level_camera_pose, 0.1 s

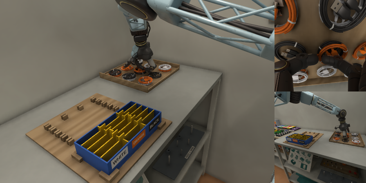R 20 449 1056, 8 95 31, -79 -13 60, 5, tips 0 -16 158, 30 119 162, 0 13 159, -30 123 159. Base. Camera 1339, -3 49 87, 100 5 0
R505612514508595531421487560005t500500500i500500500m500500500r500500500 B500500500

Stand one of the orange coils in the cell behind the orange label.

R505612514508595531421488560000t500507496i500493505m500490495r500490508
